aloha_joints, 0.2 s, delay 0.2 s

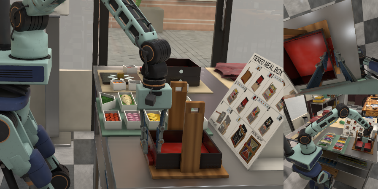R joints 54 55 6 75 -4 49 -138, 421 -462 48, 3 1 -100, -100 -1 -3, 24. Torso joints 378. Base. Camera 201 -1730 578, 14 95 -28, 99 -13 5
[0.945, 0.968, 0.105, 1.314, -0.077, 0.857, -2.414, 0.17, 0.378, 0.000, 0.000, 0.000]

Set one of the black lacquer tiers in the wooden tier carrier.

[0.950, 0.948, 0.110, 1.319, -0.075, 0.871, -2.417, 0.17, 0.378, 0.000, 0.000, 0.000]
